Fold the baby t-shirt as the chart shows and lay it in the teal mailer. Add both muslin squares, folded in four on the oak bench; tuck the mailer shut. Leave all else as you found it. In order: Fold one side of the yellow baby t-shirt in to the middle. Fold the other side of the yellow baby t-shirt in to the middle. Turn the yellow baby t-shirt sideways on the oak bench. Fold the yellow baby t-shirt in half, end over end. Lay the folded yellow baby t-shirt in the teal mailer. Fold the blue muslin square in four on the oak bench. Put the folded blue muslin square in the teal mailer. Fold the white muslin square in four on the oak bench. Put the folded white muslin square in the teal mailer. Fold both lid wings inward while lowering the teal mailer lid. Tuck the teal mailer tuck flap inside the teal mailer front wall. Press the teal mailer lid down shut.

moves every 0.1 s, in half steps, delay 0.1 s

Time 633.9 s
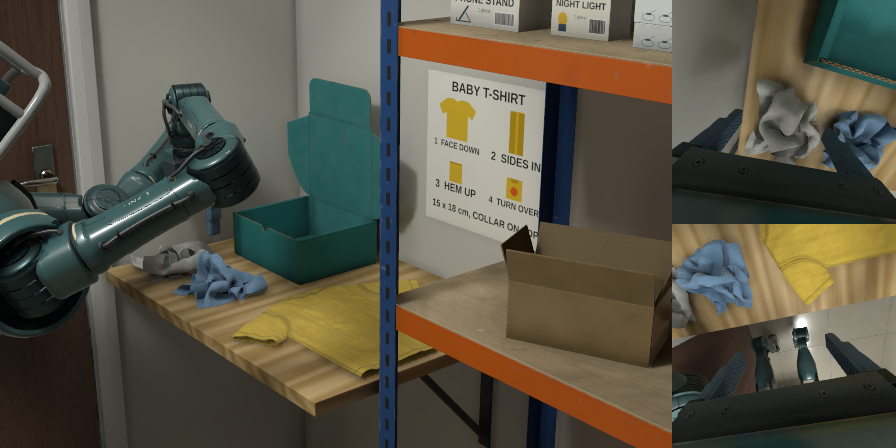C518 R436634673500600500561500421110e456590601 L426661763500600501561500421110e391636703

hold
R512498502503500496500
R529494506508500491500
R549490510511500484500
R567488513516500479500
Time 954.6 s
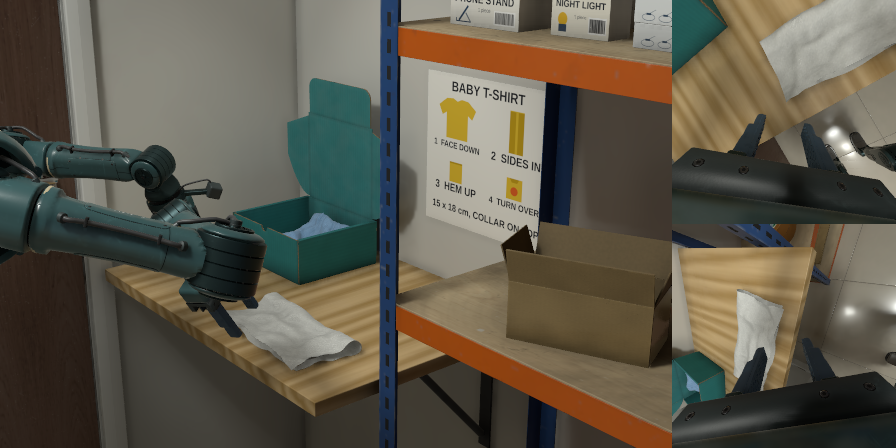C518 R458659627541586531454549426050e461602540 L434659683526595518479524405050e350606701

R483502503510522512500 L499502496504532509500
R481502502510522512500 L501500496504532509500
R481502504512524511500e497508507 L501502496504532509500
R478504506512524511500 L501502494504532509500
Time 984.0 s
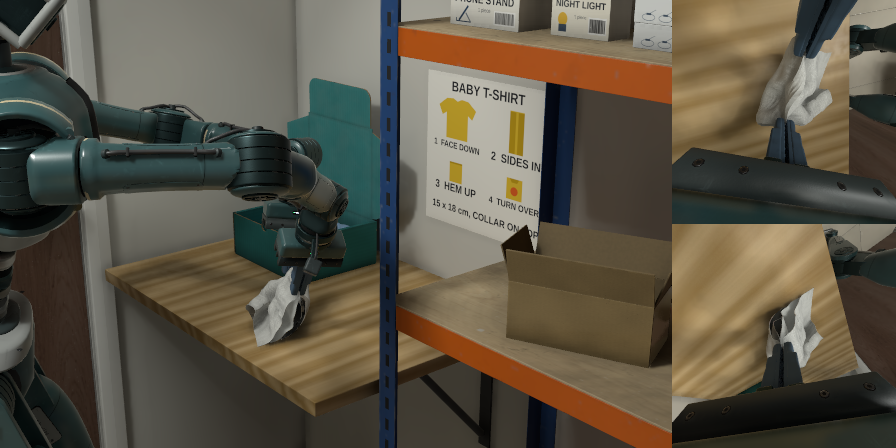C518 R480662663477589539404486475002e470581577 L476662686487598488403485483002e419604732

R502500498 L500498500
hold
hold
hold
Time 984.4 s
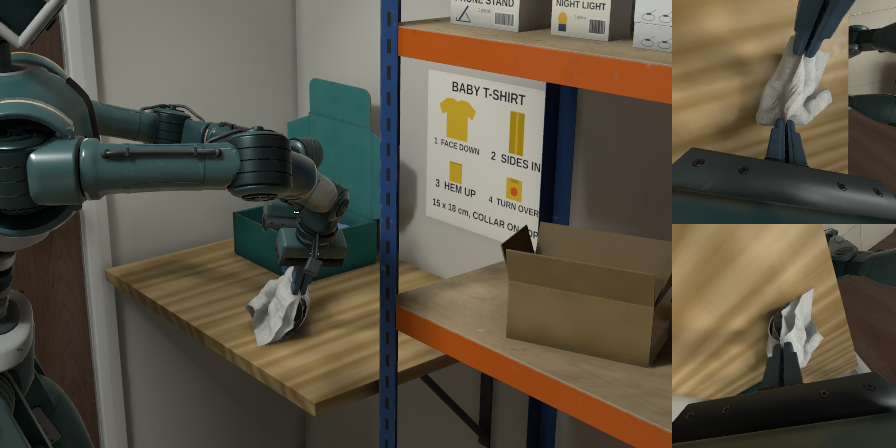C518 R480662663477589539404486475002e470581577 L476662686486598488403484483002e419604731

R504504501 L504504501502500498500
R510508502500498500500 L510510502
R517512505 L518514503
R523516507500502498500 L522516504500500498500
R524516505501502496500 L524516505
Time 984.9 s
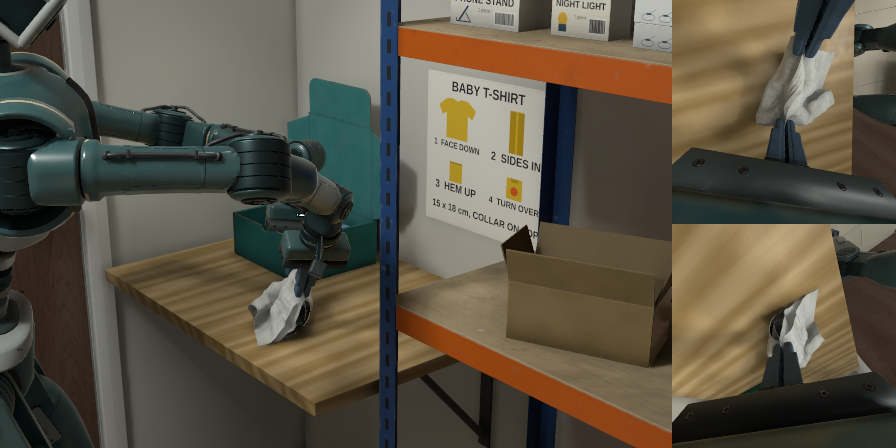C518 R483664664477589539404486475002e470584579 L478664686487599489403485482002e421605729

R522518504 L524516505501500496500
R522518504500500498500 L524518505
R522518504500502498500 L522520504500500498500
R520520504 L520520504501500496500
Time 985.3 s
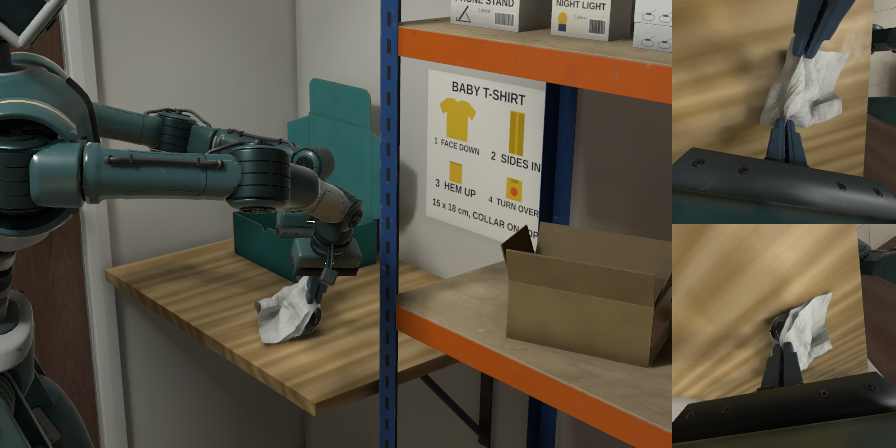C518 R488668665479589540404488475002e469588582 L484668687489599489402487482002e423606726

R520520504501500496500 L520520504
R520520504 L520520504
R522520504500502498500 L520522504502500498500
R520522504500502498500 L519522506503498496500
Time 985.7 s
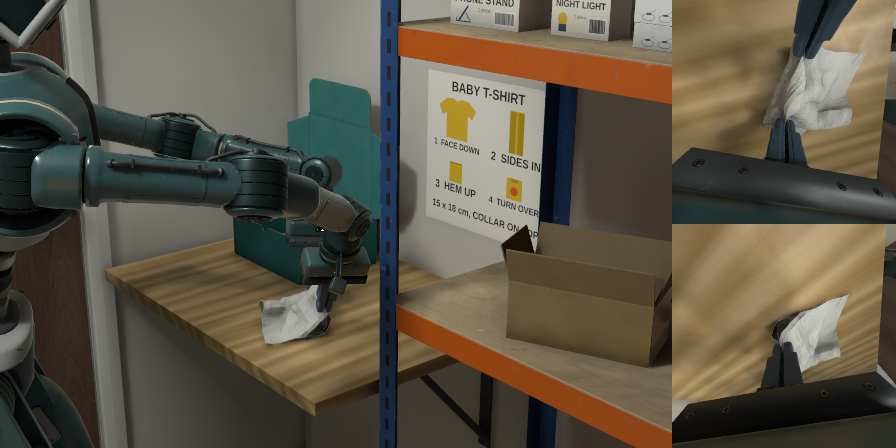C518 R493673666481589541403490476002e468592585 L489673688491599490402489482002e425607722

R518522503 L518522503501498496500
R514518503500502498500 L514520503
R510514502 L510514502500500498500
R506508501500500498500 L506506501
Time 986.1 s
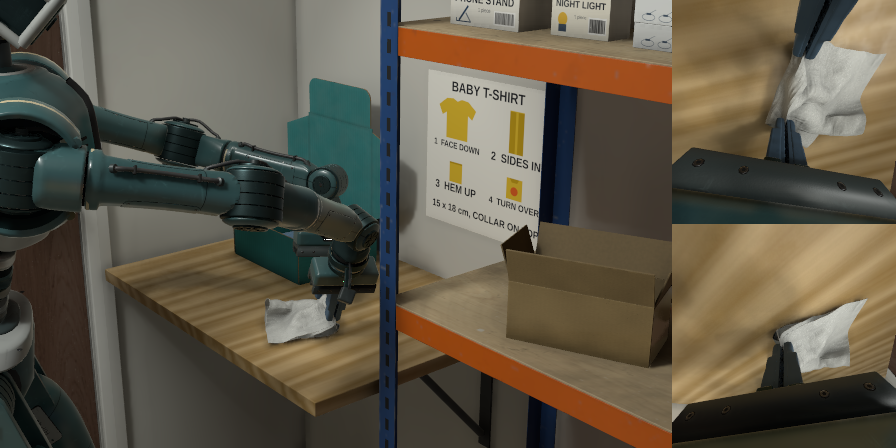C518 R496677667483590541403492478002e467596588 L492677688493599490402491482002e426609720

hold
R500500500
hold
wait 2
B509503500
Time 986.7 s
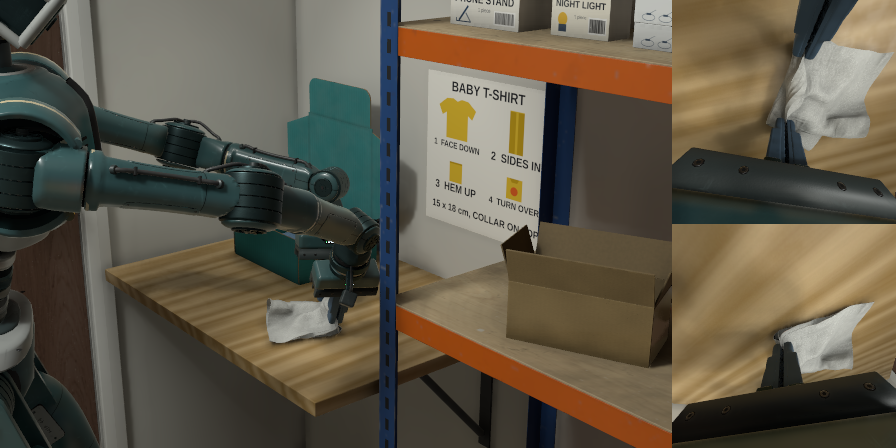C518 R496677667483590541403492477002e467596588 L492677688493599490402492482002e426609719

B522508500
B533512500
B533513500
B523509500
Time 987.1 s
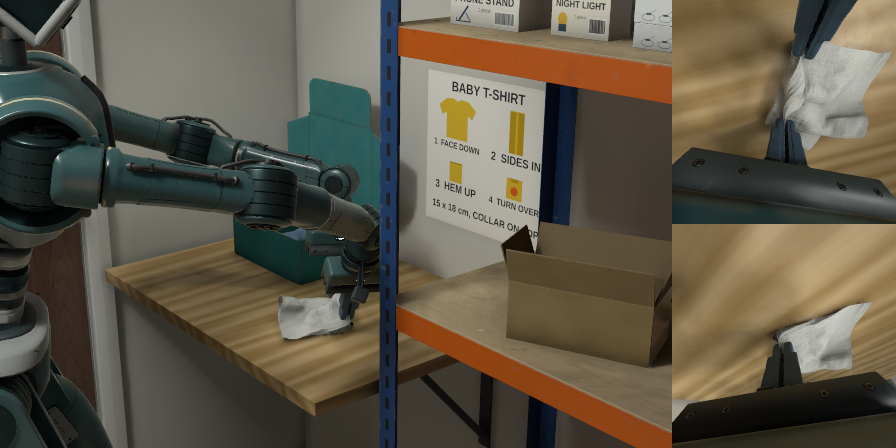C518 R505677673483590541403492477002e477596595 L501677695493599490402491482002e436609727

hold
hold
hold
hold
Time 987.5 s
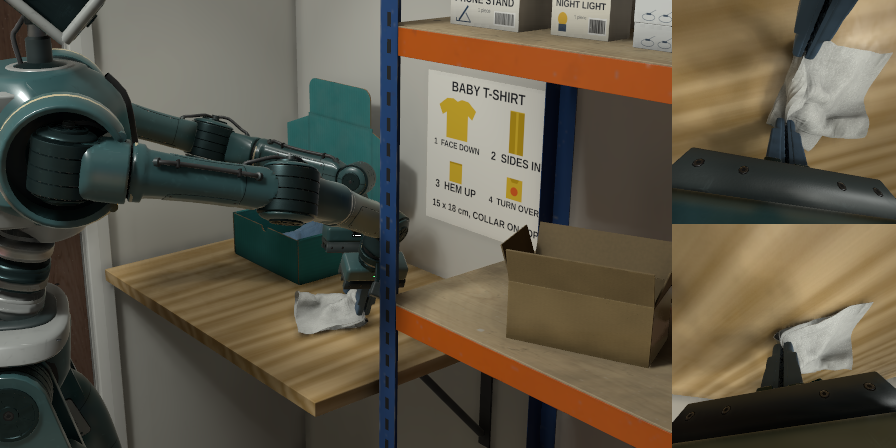C518 R508677675483590541403492477002e479596596 L504677697493599490402492482002e438609728

hold
hold
hold
R500500500500500500532 L500500500500500500532
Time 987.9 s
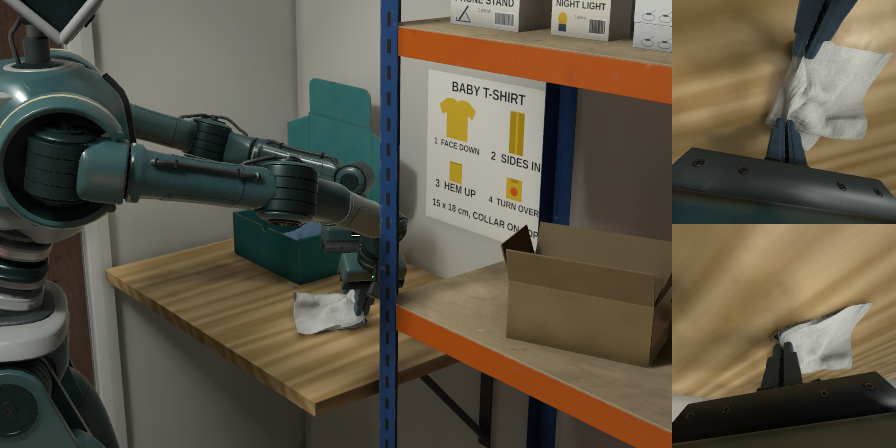C518 R508677675483590541403492477002e479596596 L504677697493599490402492482002e438609728

hold
hold
hold
hold
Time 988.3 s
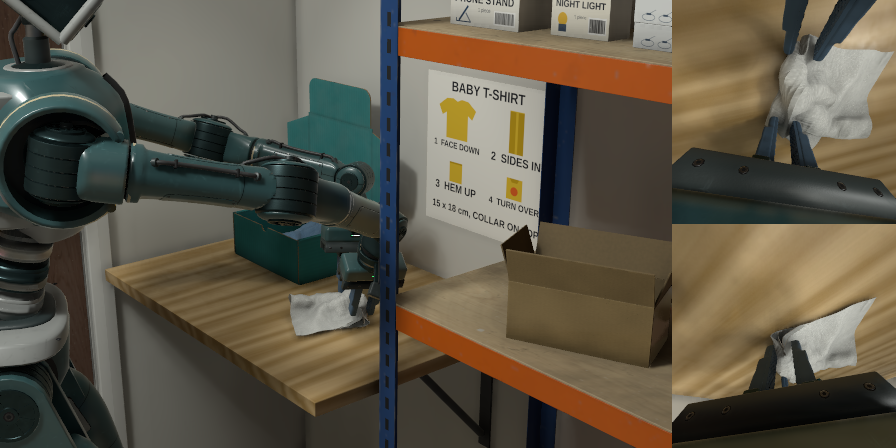C518 R508677675483590541403492477031e479596596 L504677697493599490402492482027e438609728

hold
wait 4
R500498500 L500498500
R500490500 L500490500
R500480500500502498500 L500480500
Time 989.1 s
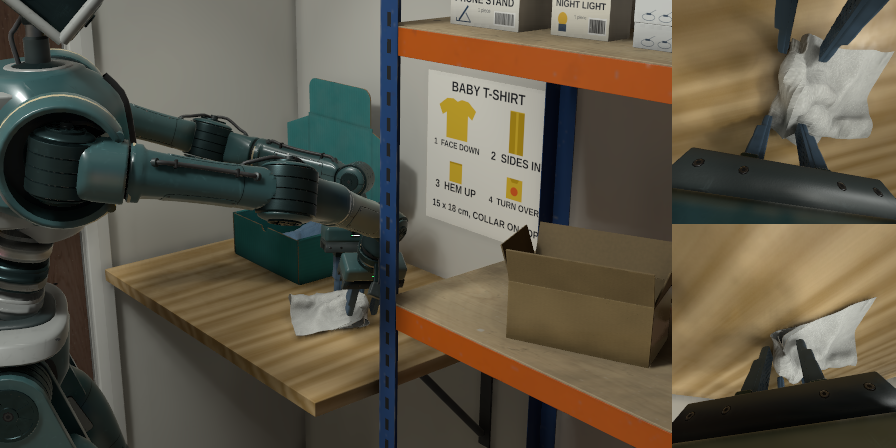C518 R508677675483590541403492477034e479596596 L504677697493599490402491482034e438609728

R498472498 L498472502500500498500
R498468498500502498500 L496470501501500496500
R496470499501502496500 L496470501
R494474497 L496474501501500496500
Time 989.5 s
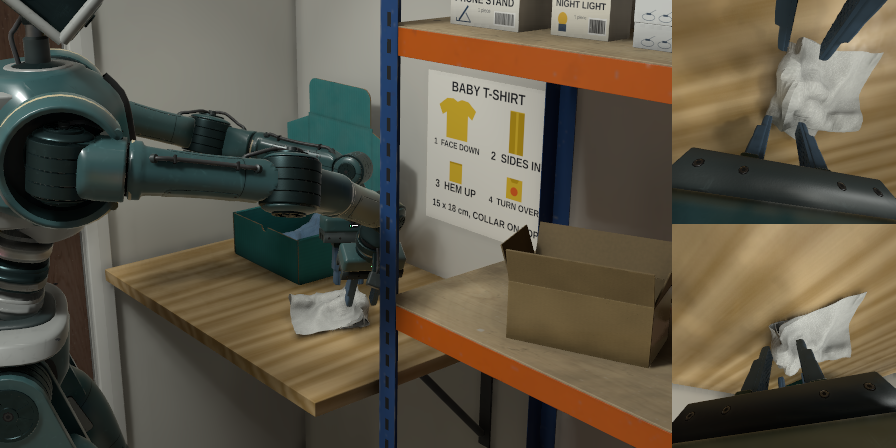C518 R508670675485590542403494478034e481590592 L503671697495599491402493482034e437606731

R493478495501500496500 L494476499
R489478496501502496500 L488478498499500496500
R483478495501504496500 L482478499501500494500
R477482493499504494500 L476482497501500494500
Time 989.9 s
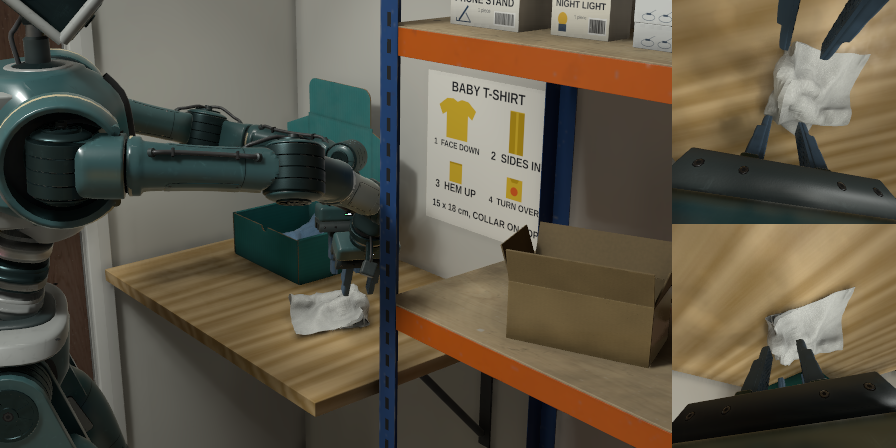C518 R506665674489590542402497480034e482584588 L501665697498600491402497482034e434605736

R473484493499504494500 L474484495501500494500
R471486492499504494500 L473486495502502492500
R469490492499504494500 L471490494501502494500
R469494490501504494500 L471496494501502494500
